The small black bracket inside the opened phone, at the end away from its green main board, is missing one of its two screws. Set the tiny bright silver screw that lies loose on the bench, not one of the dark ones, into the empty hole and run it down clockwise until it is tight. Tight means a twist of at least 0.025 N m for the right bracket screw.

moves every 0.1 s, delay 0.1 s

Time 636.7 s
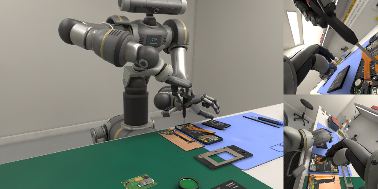C513 R532552434516599502599484505000t513533604i522547606m505546605r492536547l481535543e434492460 L561563441576557469454582534019t513476604i520445605m506445605r492466556l482468550e549561536

R498503496505500499500
R499503496504500499500
R499502498502500499500
hold
hold
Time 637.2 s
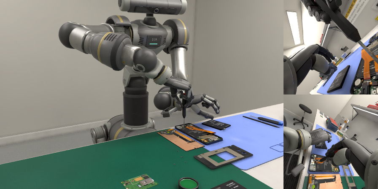C513 R531553432520598510598480503000t513533604i522547606m505546605r492536547l481535543e434495460 L561564441576557469453582534019t513476604i520445605m506445605r492466556l482468550e549561536

hold
R499502499502500500500
R498503497503500499500
R498503497504499498500
R499503497504500498500
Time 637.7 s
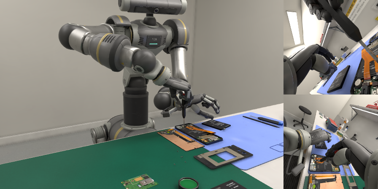C513 R531553432521597512598478503000t513533604i522547606m505546605r492536547l481535543e433496460 L561563441576557469454582534019t513476604i520445605m506445605r492466556l482468550e549561536

hold
R500502499
hold
hold
hold
R499502499501499499500
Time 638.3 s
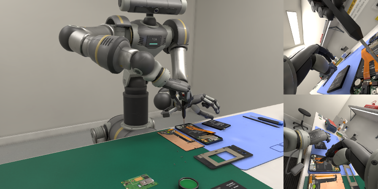C513 R530553431523596515597477502000t513533604i522547606m505546605r492536547l481535543e434497460 L561563441576557469454582534019t513476604i520445605m506445605r492466556l482468550e549561536

R498503498503500498500
R498503498503500498500
R498503498503500498500
R498503497503500498500
R498503497504500498500
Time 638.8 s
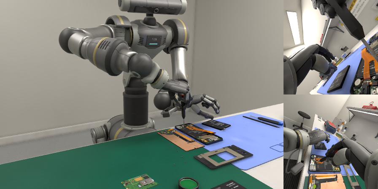C513 R530553430526595519596474501000t513533604i522547606m505546605r492536547l481535543e433500460 L561563441576557469453582534019t513476604i520445605m506445605r492466556l482468550e549561536

hold
hold
hold
R499502499501500500500
R498503498502500499500
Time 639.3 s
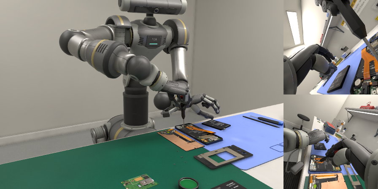C513 R529554429528593522596472500000t513533604i522547606m505546605r492536547l481535543e433501460 L561563441576557469454582534019t513476604i520445605m506445605r492466556l482468550e549561536

R499503498503500498500
R499503498504500498500
R499503498503500499500
R499503498503499499500e502509501
R499503498503499499500e502511501
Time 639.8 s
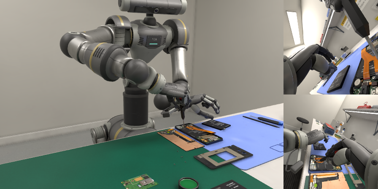C513 R529554428531591527595469498000t513533604i522547606m505546605r492536547l481535543e434503461 L561563441576557469454582534019t513476604i520445605m506445605r492466556l482468550e549561536

R499503497503500499500e502509501
R500502499502500499500
hold
hold
hold
R501501502498499501500
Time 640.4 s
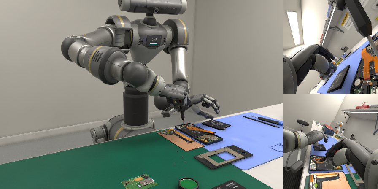C513 R528555428532590531594467497000t513533604i522547606m505546605r492536547l481535543e435507461 L561563441576557469454582534019t513476604i520445605m506445605r492466556l482468550e549561536

R503500503496498503500
R503499504495498503500
R504499505495499503500
R503500504495499503500
R503500504495498503500
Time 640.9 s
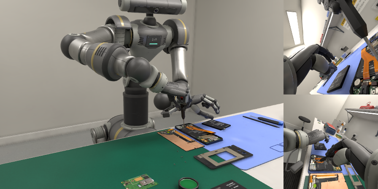C513 R529554429528593525596471501000t513533604i522547606m505546605r492536547l481535543e434505461 L561564441576557469454582534019t513476604i520445605m506445605r492466556l482468550e549561536

R503500505495498503500
R503500505494498503500
R503500505494498503500
R503500504495498503500
R503501504495499503500
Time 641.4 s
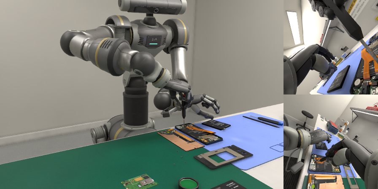C513 R531553431522596516597477507000t513533604i522547606m505546605r492536547l481535543e434502460 L561564441576557469454582534019t513476604i520445605m506445605r492466556l482468550e549561536

R503501505495499503500
R502501505495498503500
R502501505495498503500
R503501504494498503500
R503501505494498503500
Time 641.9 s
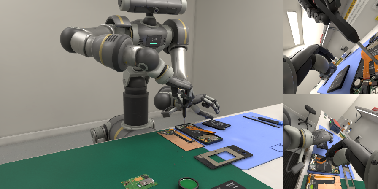C513 R532552433517598508598482511000t513533604i522547606m505546605r492536547l481535543e435499460 L561564441576557469454582534019t513476604i520445605m506445605r492466556l482468550e549561536

R502501505495499503500
R502502505495499503500e502491499
R502502504495498503500e503491498
R502502505495498503500
R502502504495499503500
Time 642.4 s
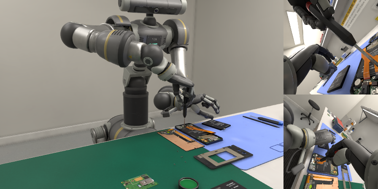C513 R533552435512599498598489516000t513533604i522547606m505546605r492536547l481535543e436495459 L561564441576557469453582534019t513476604i520445605m506445605r492466556l482468550e549561536

R502502504495499503500
R501503503496502502500
R500503501498506501500
R499502500500507500500
hold
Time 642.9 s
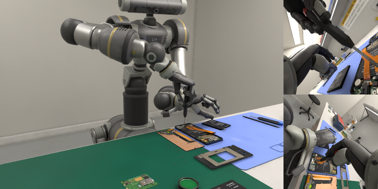C513 R534552436508599492599493512000t513533604i522547606m505546605r492536547l481535543e436491459 L561563441576557469454582534019t513476604i520445605m506445605r492466556l482468550e549561536

R500503499500494500500
R500503499500485501500
R499503499500486501500
R499503500500492500500
R499502500500501500500
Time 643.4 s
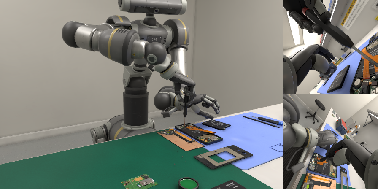C513 R534552436509599493596493525000t513533604i522547606m505545605r492536547l481535543e437494459 L561564441576557469453582534019t513476604i520445605m506445605r492466556l482468550e549562536

R500502500500508500500e498493501
R500502500500508500500
hold
hold
hold
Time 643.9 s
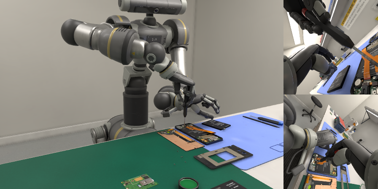C513 R534552436509599493598492518000t513533604i522547606m505546605r492536547l481535543e436492459 L561563441576557469454582534019t513476604i520445605m506445605r492466556l482468550e549561536

hold
R499503498501506500500
R498503497501512499500
R498502498501512499500
R499503500500510500500
R500503500500509501500
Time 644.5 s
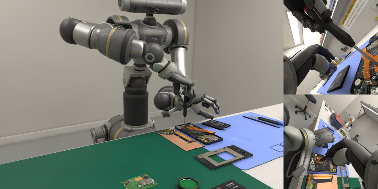C513 R533552436510599492599491505000t512533604i522547606m505546605r492536547l481535543e435491460 L561563441576557469454582534019t513476604i520445605m506445605r492466556l482468550e549561536

hold
R499503499500494501500
R499503499500483501500
R500503499500483500500e504509498
R500502500500490500500
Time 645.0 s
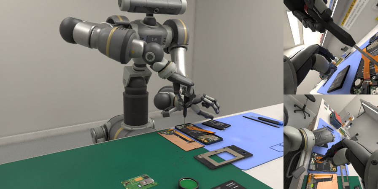C513 R533552436509599493599492509000t513533604i522547606m505546605r492536547l481535543e435491459 L561563441576557469454582534019t513476604i520445605m506445605r492466556l482468550e549561536

R499503500500502500500
R499503500500510500500
R499503500500508500500
hold
R500503499500501501500
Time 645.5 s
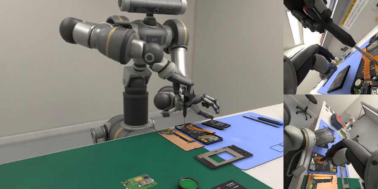C513 R533552436510599492599491508000t513533604i522547606m505546605r492536547l481535543e435490459 L561563441576557469454582534019t513476604i520445605m506445605r492466556l482468550e549561536

hold
hold
R499503500501501499500
R498503500501503499500
R498502500501506499500
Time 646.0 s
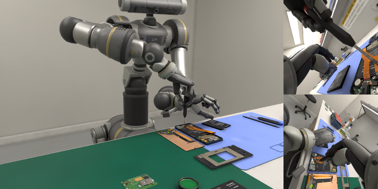C513 R533552436510599492599491507000t513533604i522547606m505546605r492536547l481535543e435490459 L561563441576557469454582534019t513476604i520445605m506445605r492466556l482468550e549562536

R500502500500509500500
R500503500500509500500
R500502500500505500500e501493500
R499503499500493501500
R500503499500482501500
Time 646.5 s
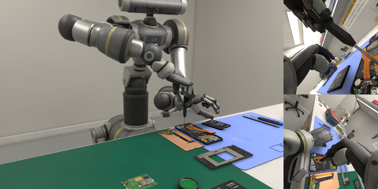C513 R533552436510599492599489494000t513533604i522547606m505546605r492536547l481535543e434488460 L561563441576557469454582534019t513476604i520445605m506445605r492466556l482468550e549562536

R500503499500483500500
R500502500500491500500
R499503500500502500500
R500503500500510500500
R499502500500508501500
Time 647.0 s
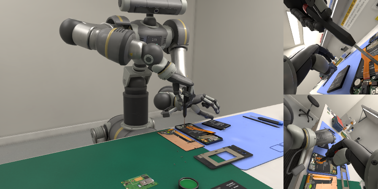C513 R533552435512599493599489512000t513533604i522547606m505546605r492536547l481535543e435491459 L561563441576557469453582534019t513476604i520445605m506445605r492466556l482468550e549562536

hold
R500503500500501500500
hold
hold
hold
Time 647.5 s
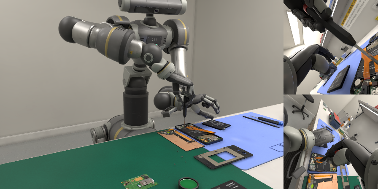C513 R533552436511599492599489504000t513533604i522547606m505546605r492536547l481535543e434490460 L561563441576557469454582534019t513476604i520445605m506445605r492466556l482468550e549562536

R500503500501500501500
R500503499502500501500
R500503499502503500500e502496500
R500503500501507500500
R500502501500508501500
R500503501500505501500
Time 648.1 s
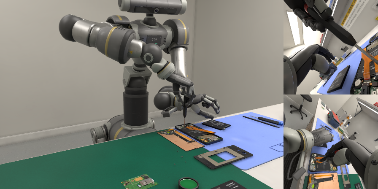C513 R533552435511599494599489499000t513533604i522547606m505546605r492536547l481535543e435488460 L561563441576556469454582534019t513476604i520445605m506445605r492466556l482468550e549561536

R499503499500494501500
R499503499500483500500
R499503499501483500500
R500502500501490500500
R500503500500501500500
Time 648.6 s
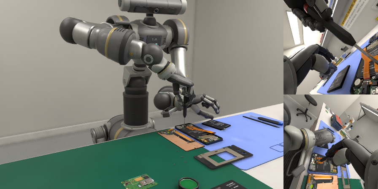C513 R533552435511599496599489512000t513533604i522547606m505546605r492536547l481535543e435491459 L561564441576557469453582534019t513476604i520445605m506445605r492466556l482468550e549561536

R500503500500510500500
R499502500500509501500
hold
R500503500
R500503500500500500500
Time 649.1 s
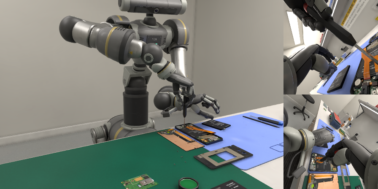C513 R533552435510599495599490504000t512533604i522547606m505546605r492536547l481535543e435490460 L561563441576557469453582534019t513476604i520445605m506445605r492466556l482468550e549561536

hold
hold
R500503500500501501500
R500503501500502501500e502494500
R500502501500505500500
R500502500500508500500
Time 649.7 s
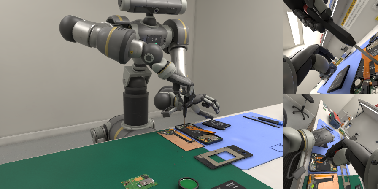C513 R533552436510599494599490503000t512533604i522547606m505546605r492536547l481535543e435488460 L561563441576557469454582534019t513476604i520445605m506445605r492466556l482468550e549561536

R500503500500508500500
R500502500500505501500
R499503500500494501500
R499503499500483501500
R499503499500483500500
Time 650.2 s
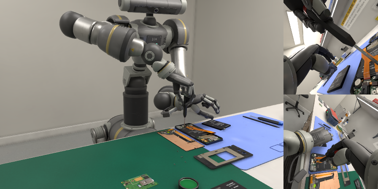C513 R533552436510599493599490497000t513533604i522547606m505546605r492536547l481535543e435486460 L561563441576557469453582534019t513476604i520445605m506445605r492466556l482468550e549561536

R500502500500490500500
R500503500500502501500
R500503500501510501500e500489500
R499502500501508500500
R499503500500503500500
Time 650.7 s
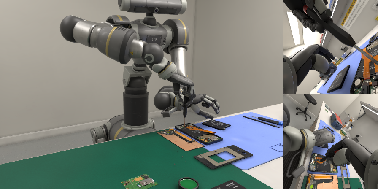C513 R533552436510599494599490506000t513533604i522547606m505546605r492536547l481535543e436488459 L561563441576557469453582534019t513476604i520445605m506445605r492466556l482468550e549561536

hold
hold
hold
R500503498502501502500
R500502498504501503500
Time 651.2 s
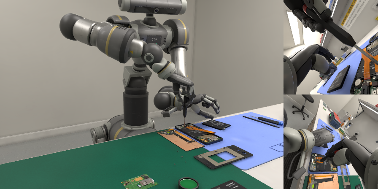C513 R533552436510599494599490503000t512533604i522547606m505546605r492536547l481535543e435487459 L561563441576557469454582534019t513476604i520445605m506445605r492466556l482468550e549561536

R501503498503504502500
R500503499501507501500
R500502501500507500500
hold
R499503499500494501500
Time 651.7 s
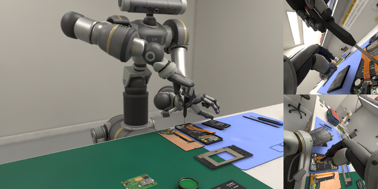C513 R533552435508600497600492494001t512533604i522547606m505546605r492536547l481535543e436486459 L561563441576557469454582534019t513476604i520445605m506445605r492466556l482468550e549561536

R499503499500485501500
R500503499501486500500
R500502500501492500500
R500502501500501500500e501496500
R499502501500508500500
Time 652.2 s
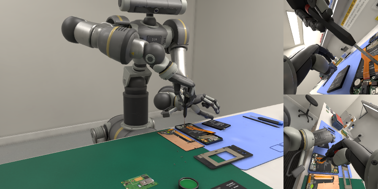C513 R533552435508600499599492510000t513533604i522547606m505546605r492536547l481535543e437490459 L561564441576557469453582534019t513476604i520445605m506445605r492466556l482468550e549561536

R499502500500507500500
hold
hold
R500502500
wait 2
R500502501499499500500
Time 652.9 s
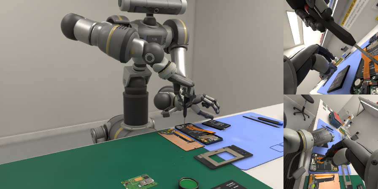C513 R533552435509600498600491502001t513533604i522547606m505546605r492536547l481535543e437487459 L561563441576557469454582534019t513476604i520445605m506445605r492466556l482468550e549561536

R499503501
R499503501499503500500
R499502501500507500500
R499502500501508500500
hold
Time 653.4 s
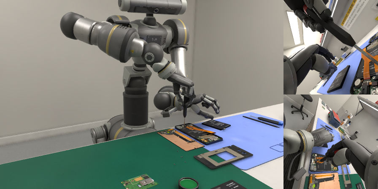C513 R533552436509600496600491498001t513533604i522547606m505546605r492536547l481535543e436486459 L561563441576557469454582534019t513476604i520445605m506445605r492466556l482468550e549561536

R500503499500493501500
R500503500500483501500
R500502500500483500500
R499502500500490500500
R500503500500502500500e501496500
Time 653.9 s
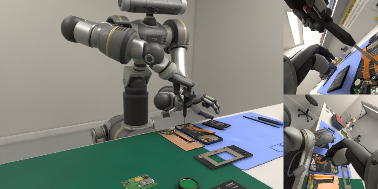C513 R533552435509600497599491512001t513533604i522547606m505545605r492536547l481535543e437490459 L561564441576557469453582534019t513476604i520445605m506445605r492466556l482468550e549561536

R500503500500510501500
R500502500500508501500
hold
R500503500500501500500
hold
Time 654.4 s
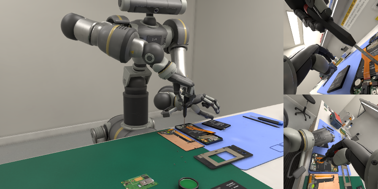C513 R533552435509600497600491505001t513533604i522547606m505546605r492536547l481535543e437487459 L561564441576557469454582534019t513476604i520445605m506445605r492466556l482468550e549561536

R499502500
hold
hold
R499503500500500500500
R499503500499502500500
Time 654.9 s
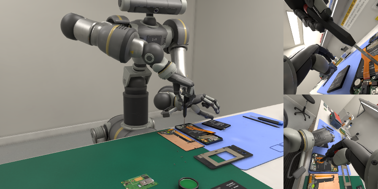C513 R533552435509600497600491504001t513533604i522547606m505546605r492536547l481535543e436487459 L561563441576557469453582534019t513476604i520445605m506445605r492466556l482468550e549561536

R499503501499507500500
R500502501500512500500
R500502500501513500500
R500503500500509500500
R499503500500496501500e498510500
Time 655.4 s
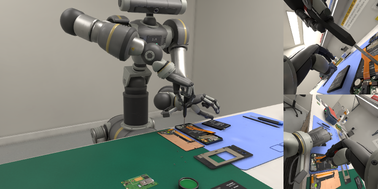C513 R533552436509599495599490488000t512533604i522547606m505546605r492536547l481535543e436483460 L561563441576557469454582534019t513476604i520445605m506445605r492466556l482468550e549561536

R499503499500483501500e496528499
R499503498500477500500e499534498
R499503499500479500500
R499502500500485500500
R500502500500499500500
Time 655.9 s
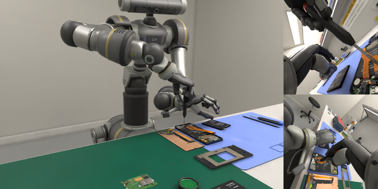C513 R533552435510599497598491517000t513533604i522547606m505545605r492536547l481535543e436493459 L561564441576557469453582534019t513476604i520445605m506445605r492466556l482468550e549561536

R500503500500514501500
R499503501500515501500
R500502501500508500500
hold
hold
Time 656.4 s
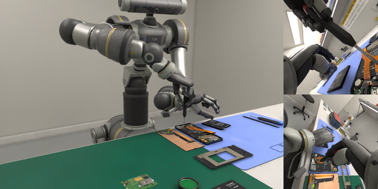C513 R533552436510599495600491503000t513533604i522547606m505546605r492536547l481535543e435491460 L561563441576557469454582534019t513476604i520445605m506445605r492466556l482468550e549561536

hold
R499503500500498499500
R498503500500498498500
R498503500500504498500
R499503500500511499500
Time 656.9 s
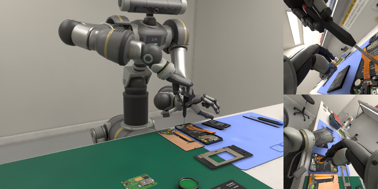C513 R533552436512599495599489504000t513533604i522547606m505546605r492536547l481535543e434492460 L561563441576557469454582534019t513476604i520445605m506445605r492466556l482468550e549561536

R500502500500512500500
R500502500500509501500
R500503500500496501500
R499503499500483501500e502518499
R499503498500476500500e504528499
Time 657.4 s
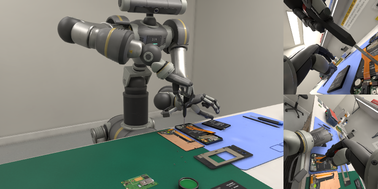C513 R533552436511599494599488494000t513533604i522547606m505546605r492536547l481535543e433490460 L561563441576557469454582534019t513476604i520445605m506445605r492466556l482468550e549561536

R499503499500479500500
R500502500500485500500
R500503500500500500500
R500503500500515500500
R499502501500515500500
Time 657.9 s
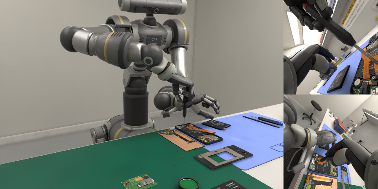C513 R533552435513599496598488516000t513533604i522547606m505546605r492536547l481535543e435498460 L561564441576557469453582534019t513476604i520445605m506445605r492466556l482468550e549561536

R500502501500507500500
hold
hold
hold
R499502499501503500500
